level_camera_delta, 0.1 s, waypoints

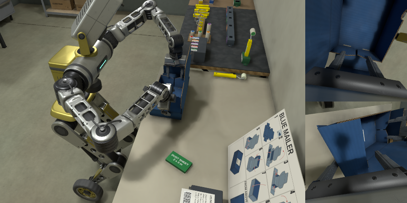R 76 778 870, 28 79 55, 18 -61 78, 110. L 115 792 1110, 1 100 -1, -97 1 23, 64. Base. Camera 1658, -1 66 75, 100 1 0

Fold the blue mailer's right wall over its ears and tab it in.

R502502502504501498500 L500509501501500501501
